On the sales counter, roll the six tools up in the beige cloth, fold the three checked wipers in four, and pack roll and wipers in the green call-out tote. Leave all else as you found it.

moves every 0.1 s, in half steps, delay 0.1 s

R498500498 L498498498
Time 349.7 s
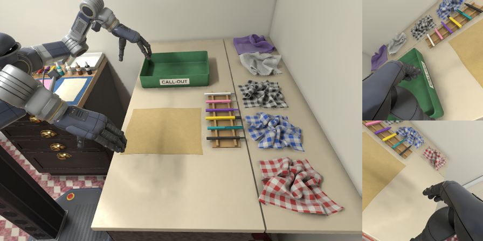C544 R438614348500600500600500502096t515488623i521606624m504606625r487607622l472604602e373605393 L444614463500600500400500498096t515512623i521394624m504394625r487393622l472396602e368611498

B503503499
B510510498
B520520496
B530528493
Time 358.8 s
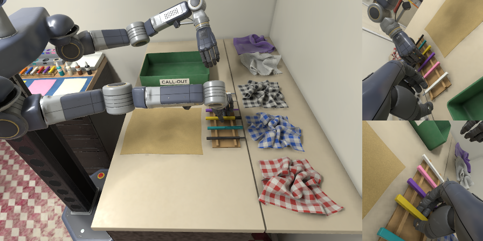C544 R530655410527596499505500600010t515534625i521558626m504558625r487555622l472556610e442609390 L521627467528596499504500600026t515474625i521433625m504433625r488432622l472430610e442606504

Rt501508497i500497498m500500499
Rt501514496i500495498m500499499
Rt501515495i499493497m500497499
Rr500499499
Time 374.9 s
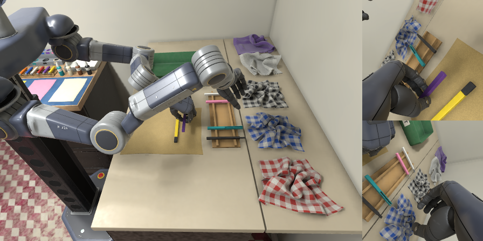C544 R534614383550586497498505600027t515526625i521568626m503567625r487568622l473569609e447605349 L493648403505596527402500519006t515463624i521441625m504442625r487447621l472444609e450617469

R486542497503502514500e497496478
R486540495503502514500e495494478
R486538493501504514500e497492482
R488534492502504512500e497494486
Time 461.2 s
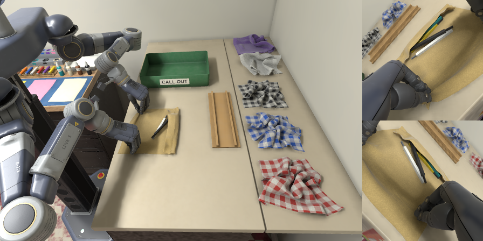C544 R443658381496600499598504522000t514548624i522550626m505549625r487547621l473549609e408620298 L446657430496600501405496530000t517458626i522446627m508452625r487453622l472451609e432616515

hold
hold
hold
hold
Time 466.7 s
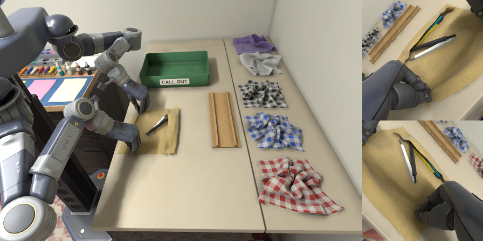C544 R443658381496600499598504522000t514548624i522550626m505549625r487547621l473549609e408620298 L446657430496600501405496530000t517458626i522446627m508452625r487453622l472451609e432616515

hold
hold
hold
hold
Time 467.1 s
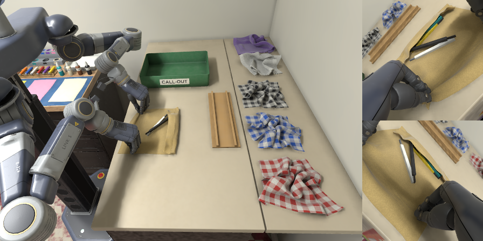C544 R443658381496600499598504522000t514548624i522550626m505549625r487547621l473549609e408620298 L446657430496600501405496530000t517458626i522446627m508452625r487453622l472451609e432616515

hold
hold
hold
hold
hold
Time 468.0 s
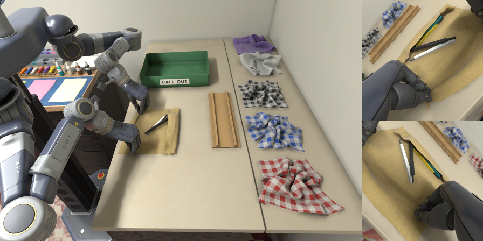C544 R443658381496600499598504522000t514548624i522550626m505549625r487547621l473549609e408620298 L446657430496600501405496530000t517458626i522446627m508452625r487453622l472451609e432616515

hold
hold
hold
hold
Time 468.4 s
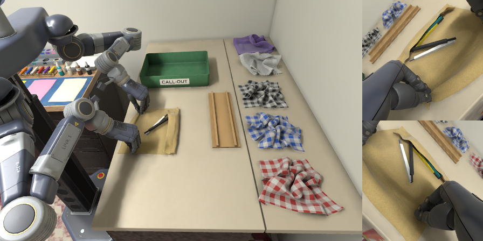C544 R443658381496600499598504522000t514548624i522550626m505549625r487547621l473549609e408620298 L446657430496600501405496530000t517458626i522446627m508452625r487453622l472451609e432616515

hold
R498500500500500500500
R498496502500498498500
R498494504500494498500
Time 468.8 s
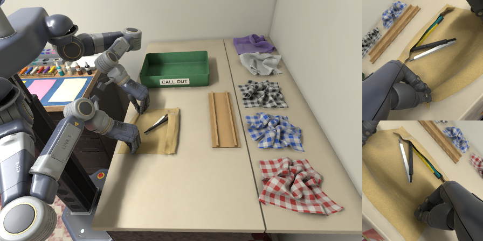C544 R443657381496600499597504522000t514548624i522550626m505549626r487547621l473549609e409620298 L446657430496600501405496530000t517458626i522446627m508452625r487453622l472451609e432616515

R502488510500486496500m500487493
R503482518500480496500
R507484526500474496500
R511488534502468496500
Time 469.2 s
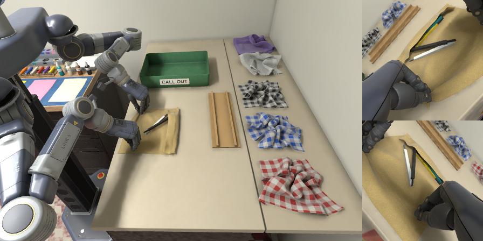C544 R444655383498600499595502531000t513548624i522550626m505549626r487547621l473549609e409618298 L446657430496600501405496530000t517458626i522446627m508452625r487453622l472451609e432616515

R513494537502468498500t502495501i499500500m499501500r500504500l500504500
R515498539500466500500t501494500i500501500m498502500e522488507
R517500539500466500500t500495499i501501500
R517500539502466500500t500498499
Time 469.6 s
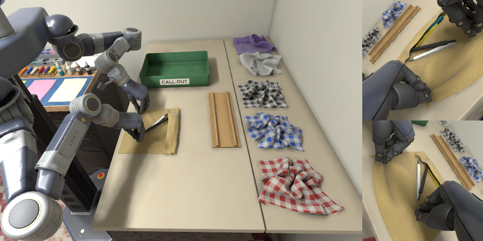C544 R447654391500600499584501554000t514544625i521552626m504550626r487550621l473552609e413616300 L446657430496600501405496530000t517458626i522446627m508452625r487453622l472451609e432616515

R515500539502466500500t501501499i501501500
R515500539500468500500t501504499i500501501m500499500
R515502535500470500500
R513506531502474500500
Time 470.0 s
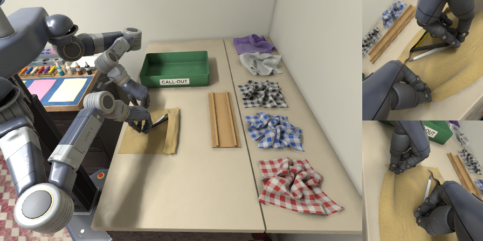C544 R451654401499600499565501576000t513542624i522550626m503551626r487551621l473553609e421615305 L446657430496600501405496530000t517458626i522446627m508452625r487453622l472451609e432616515

R509510522502480500500t501504499i500499500m501498499
R506514512500488500500e508500506
R508514502500498498500t503516494i499492497m501495497
R508512494500506498500t504525489i498487494m501492496
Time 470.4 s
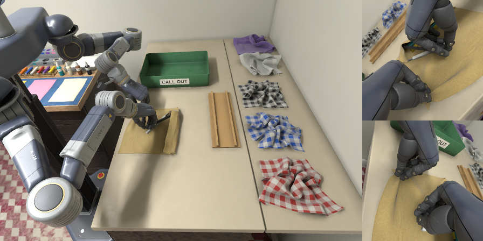C544 R453656404499600499555501583000t513543623i522551626m503551626r487551621l473553609e423615307 L446657430496600501405496530000t517458626i522446627m508452625r487453622l472451609e432616515

R511510486500512500500t505529485i498485492m501491495
R515508483500516502500t505525488i497487494m501492496
R519504483500518500500t507534482i497480490m502486493r500497501l500496500
R521504483500520500500t510535482i500479490
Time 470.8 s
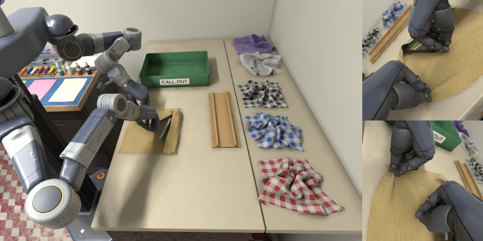C544 R457657402500600500562500578000t512550622i521547624m503552626r487551621l473553609e421617306 L446657430496600501405496530000t517458626i522446627m508452625r487453622l472451609e432616515

R523504483500520500500i496482491m502485493
R525504483500522500500i497481490
R525504483498524500500i497480489m502485493
R525504483498526502500t507533480m500484492
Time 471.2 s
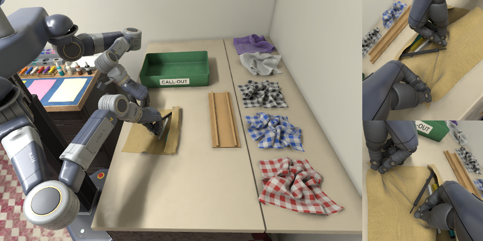C544 R461657399500600501574499568000t513551623i521547624m506553627r487547622l473549609e421617306 L446657430496600501405496530000t517458626i522446627m508452625r487453622l472451609e432616515

R527506485498526502500e508496504
R527506485498526500500
R523504487498526498500
R518504491498524500500
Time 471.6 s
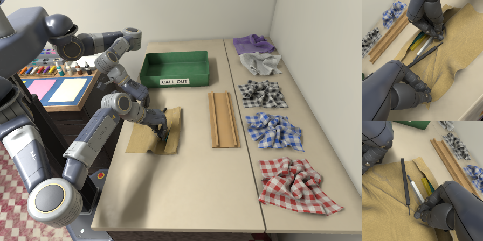C544 R466657397499600500583500555000t512552622i521546624m502550626r488547622l473549609e422617307 L446657429496600501405496530000t517458626i522446627m508452625r487453622l472451609e432616515

R514504493498518500500
R508502494500510500500
hold
hold
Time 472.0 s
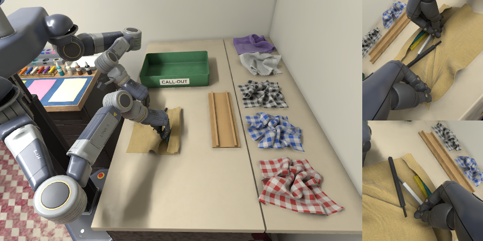C544 R469657396500600500590500544000t512552622i521546624m502549626r488547622l473549609e424618309 L446657430496600501405496530000t517458626i522446627m508452625r487453622l472451609e432616515

hold
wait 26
L500500500500500500500
hold
hold
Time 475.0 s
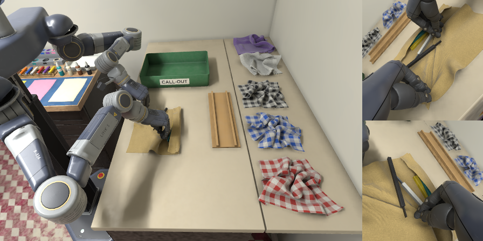C544 R469657396500600500590500544000t512552622i521546624m502549626r488547622l473549609e424618309 L446657429496600500405496530000t517458626i522446627m508452625r487453622l472451609e432616515

hold
L498500500
hold
hold
L498500500
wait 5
Lt503458477i496525488m497510495
R500498498 Lt501473487i498516493m497503497r500494500l499495500
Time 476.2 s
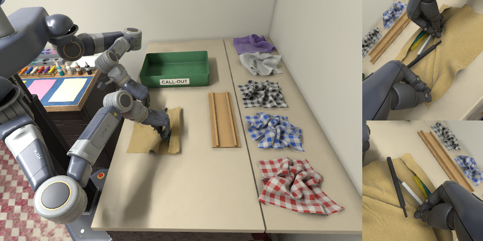C544 R469657396500600500590500544000t512552622i521546624m502550626r488547622l473549609e424618309 L446657429496600501405496530000t518458626i522446627m508452625r487453622l472451609e432616515

R498492496 Lt498497497i499499499m497492500r500490500l499487500
R498488498500502500500 Lt497512499i498491499m497484502r500487500l500485500
R494484498 Lt497515499i498486500m498485501r501492499l500490500
R490480498 Lt498515499i498488498m499487500r500491500l500493500
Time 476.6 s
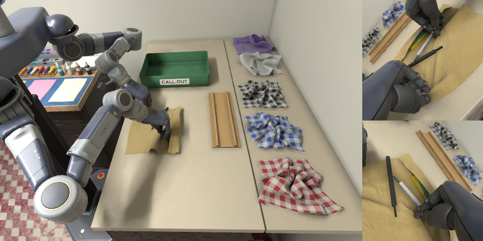C544 R469656396499600500590501543000t512553622i521546624m502550626r488547622l473549609e424617309 L446657429496600501405496530005t516462624i522442626m505441626r487442621l472438609e432616515

R486482491500502500500 L496502502t499506499i499495499m499494499l501496500
R481486485500504500500 L496504502502500500500t500501500i499500499m500499500
R471488477500506498500 L496498500i500502501
R461492470500506498500t502491502i500504502m502500499r500504500l500504500 L498492500i500502501m500502501
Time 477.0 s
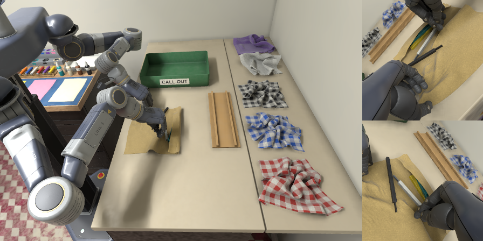C544 R465652392500600500591500540000t512553622i521546624m502550626r488547622l473549609e421616306 L446657430496600501405496530022t515472624i521434625m504434625r487435622l473433609e432616515

R455494466500508500500i501504501e467496475 L502486500
R451496462498510502500t501491501i501504501m502500499 L508480498m500501500
R451496462498508500500t501495500i501502501m501498499 L520480497
R453496464500508500500i501502501m500498499 L532484497500502498500
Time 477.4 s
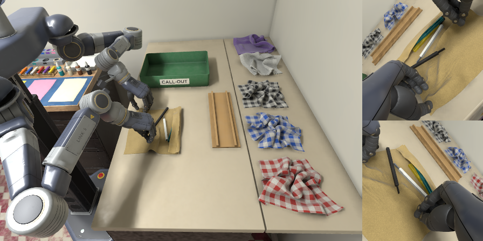C544 R456651385500600499594500535000t513550622i522547624m503552626r488551622l473553609e415615301 L448654429496600502405496530021t515471624i521436626m504436625r487435622l473433609e433614514

R459498468500508500500t500497500i502502501 L544492496
R467498473500506500500 L554496496498502498500e498494502
R477498481500504502500t499497500i502503501 L558496494e502492500
R484498489i502504501m500499500 L558498494500502496500e506494494
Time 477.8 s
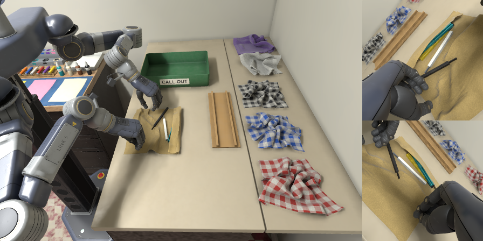C544 R447651378500600500595500530000t513549621i523546624m503551626r488551622l473553609e404617295 L460652428497600501405497532021t515471624i521436626m504436625r487435622l473433609e433612514

R492498496 L552498496e506498494
L542498498e504498496
Rt498497500 L528498497498500498500e502500498
Ri502504502 L516498497
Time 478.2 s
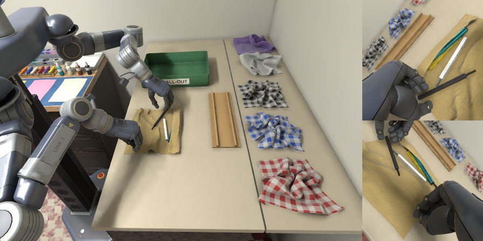C544 R447650377500600500595500530000t513548620i524547624m503551626r488551622l473553609e403617295 L470652427499600501405498532021t515471624i521436626m504436625r487435622l473433609e435612513

L506500500
hold
Rm500501500
L498498500
hold
Ri499500500 L498502500500502500500
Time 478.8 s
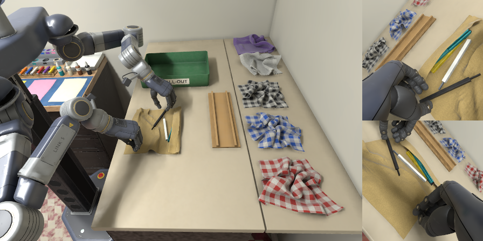C544 R447650377500600500595500530000t513547620i526551626m503550625r488551622l473553609e403617295 L471652427499600501405499532021t515471624i521436626m504436625r487435622l473433609e435612513

L498506502500506500500
Ri499499500 L500508502500508500500
L500510502500508500500
L498514502500508500500
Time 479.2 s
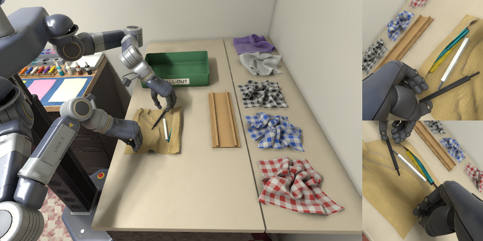C544 R447650377500600500595500530000t513547620i525550626m503550625r488551622l473553609e403617295 L472654427499600501407499537021t515471624i521436626m504436625r487435622l473433609e433613514

L498514502500508500500
L498510502498506500500
L498506502
L498504500
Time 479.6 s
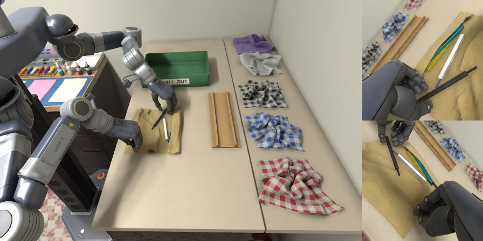C544 R447650377500600500595500530000t513547620i525550626m503550625r488551622l473553609e403617295 L472656428499600500409499541021t515471624i521436626m504436625r487435622l473433609e432615515

L498502500
Ri499499500
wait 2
Lt500495500i500506500m500505500r500505500l500505500
Ri500499500
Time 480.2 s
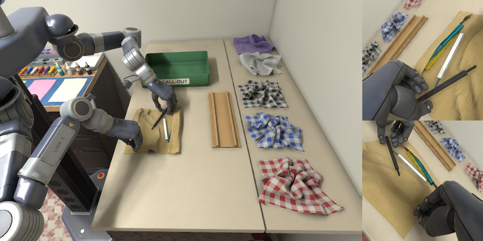C544 R447650377500600500595500530000t513547620i524550626m503550625r488551622l473553609e403617295 L472657427499600500409499541021t515471624i521436626m504436625r487435622l473433609e432615515

Li500507500m500505500r500505500l500505500
Lt500496500i500507500m500505500r500505500l500506500
Lt500496500i500507500m500505500r500505500l500506500
Lt500496500i500507499m500505500r500505500l500506500
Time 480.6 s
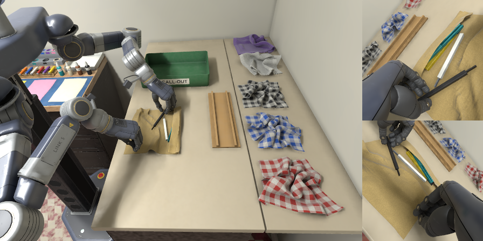C544 R447650377500600500595500530000t513547620i524550626m503550625r488551622l473553609e403617295 L472657427499600500409499541009t515466624i521443626m504441625r487441622l473439610e432615515

Lt500501500i500502499m500506500r500505500l500506500
Lt500496499i500504499m500501500r500508500l500507500
Lt501489497i500506498m500501499
Lt501483495i499509497m500500498
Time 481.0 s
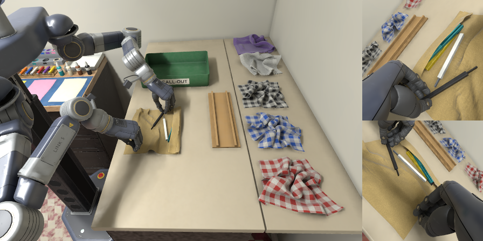C544 R447650377500600500595500530000t513547620i524550626m503550625r488551622l473553609e403617295 L472657427499600500409499541005t515467625i521446626m504446626r487449622l472448610e432615515

Lt501483494i499510496m500503498r501503499
Lt501483494i499511496r501503499l500501500
Li499512496
Ri499498499
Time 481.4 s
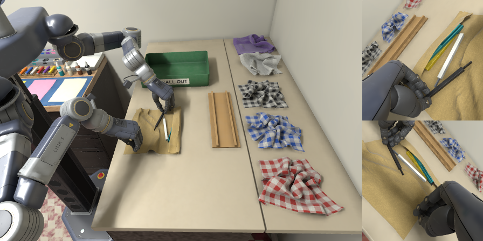C544 R447650377500600500595500530000t513547620i524550626m503550625r488551622l473553609e403617295 L472657427499600500409499541003t516464624i521446626m504447625r487450622l472450610e432615515

hold
hold
Ri499499500
L498498500
L496494500
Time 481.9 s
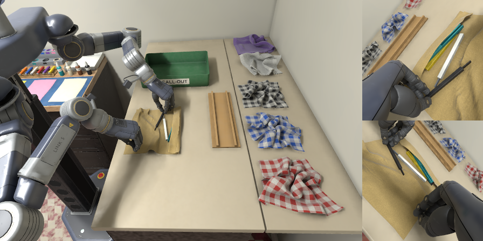C544 R447650377500600500595500530000t513547620i524550625m503550625r488551622l473553609e403617295 L472657427499600500409499541003t516464624i520446627m504447625r487451622l472451610e432615515

Rt498498500 L494490500
L492490498500498500500t501492498i500508497r500502499
L492490492500494500500t501491497i500508497
L491492484500488500500t501489496i500509496m501501499
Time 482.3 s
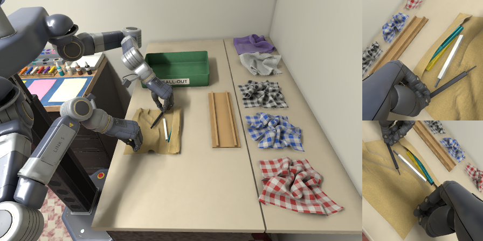C544 R447650377500600500595500530000t513546620i523550626m503550625r488551622l473553609e403617295 L471655427499600500408499540000t515460624i520450626m504449624r487452622l472451610e433614514

L489494476500484500500t501490496i500506497m501502499r500498499l500496500e529488467
L489496472502482500500m500502500e534490459
L489498470502480500500e534498451
L487498467500480500500e532498447
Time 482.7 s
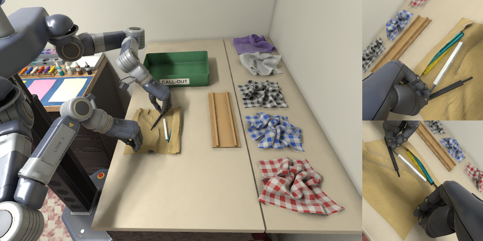C544 R447650377500600500595500530000t513546620i523550626m503550625r488551622l473553609e403617295 L469654422498600501405498530000t514457622i521450625m504449624r487452620l472448610e438613508

L487500467500480500500i499508497
L489500472500480500500
L491502478500484500500t502496499i499505498m500499500r500499501
R496500502 L493504484500488498500t501501501i499503499m500498501r500498501
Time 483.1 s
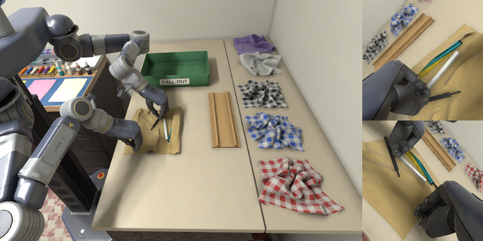C544 R447650377500600500595500530000t512546620i523550626m503551626r488551622l473553609e403617295 L467654415498600500401498513000t514457622i521449625m504450624r487451620l472447610e445613495

L496508490500492500500t501502500i500502499
L500510494500496500500t501501500
L502508498
L504508502t501499500
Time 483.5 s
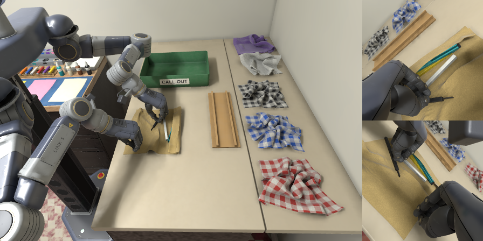C544 R446651377500600500595500530000t512546620i523550625m503551626r488551622l473553609e403617295 L467656412499600500400499508000t514459623i521449625m504448625r487449621l472447610e446614492

Ri500498499 L506510502t502494498i499505498m500502499r500501500
L510510502t502490496i499507497m500503498
Rt498500501 L512510502
Ri499499500 L512508502t502491497
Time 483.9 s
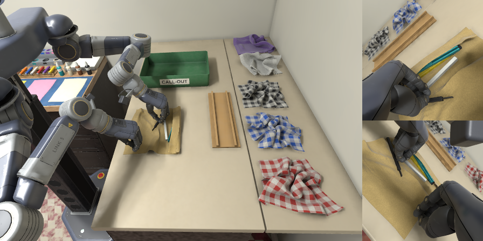C544 R446650377500600500595500530000t512546620i524549625m503551626r488551622l473553609e403617295 L468656412499600500400499508000t514457622i521449625m504449625r487450621l472447610e446614492

L508506502i499508497l500502500
Rm500499500 L504502502r500499500l500500499
L502502502r500498501
hold
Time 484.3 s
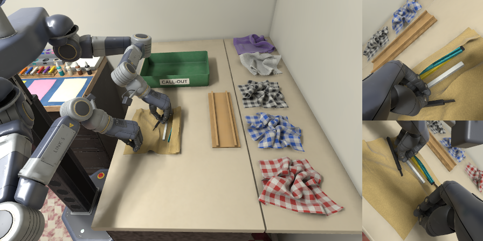C544 R446651377500600500595500530000t512546621i523549625m502551626r488551622l473553609e403617295 L470657412498600501400498508000t514456622i522450625m504449624r488453620l472448609e446614492

Li498509497l500502500
Ll500504501
hold
L498500502
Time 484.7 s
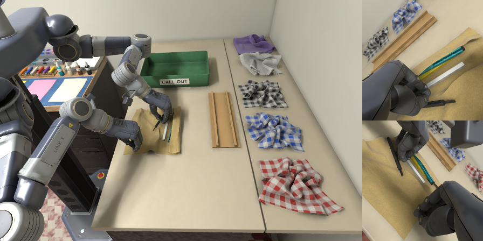C544 R446651377500600500595500530000t512546621i523549625m502551626r488551622l473553609e403617295 L471657412499600501400499508000t513456622i521450626m504449624r488453620l472449609e446614492

hold
hold
hold
hold
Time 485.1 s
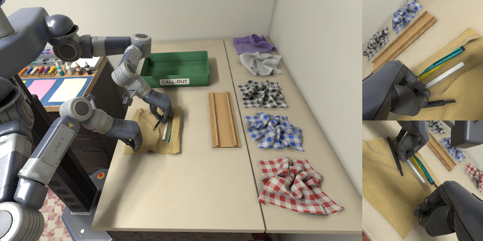C544 R446651377500600500595500530000t512546621i523549625m502551626r488551622l473553609e403617295 L471657412499600501400499508000t513457622i520450626m504449624r488453620l472451610e446614492

hold
Ri499498499 L498498502t503495499i500507498m501501500
L498494502t503492498i500508497
L498490502t503491497i499509496m501502499
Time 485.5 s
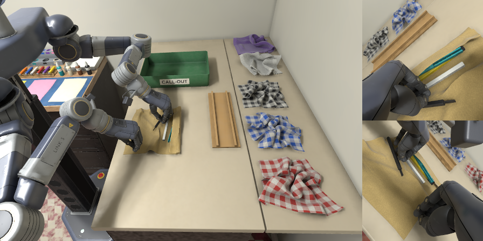C544 R446651377500600500595500530000t512546621i523549625m502551626r488551622l473553609e403617295 L471657412498600501400498508000t513457622i521450626m504449624r488452620l472451610e446614492

L498486504500502500500t503489496
L500484512500504500500i499508497m500503499
L503484520500506500500i500506497l500498500e493486524
L505488528500510500500t503497499i501500499m500501500r500499500l500496500
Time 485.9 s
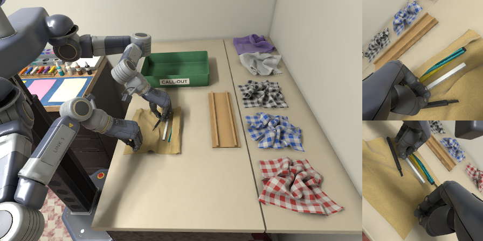C544 R446651377500600500595500530000t512546621i523549625m502551626r488551622l473553609e403617295 L471654413498600501400498509000t512458623i520452625m504449624r488451621l472451610e446613494

L507492536500514500500t502500500i500499500m499500500
L508496542498516500500t501501500
L510498546498516500500m500501500
L510500548500518500500t501500500r500499500
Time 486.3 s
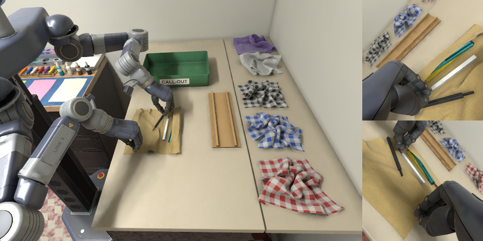C544 R446651377500600500595500530000t512546621i523549625m502551626r488551622l473553609e403617295 L473653421499600501402498519000t514458623i522449626m504449625r488450621l472447610e441612504

Rt499499500 L512500547500518500500i500502499e462496553
L510500544500518500500
L510500544500518500500r500499500
L509502536500514500500
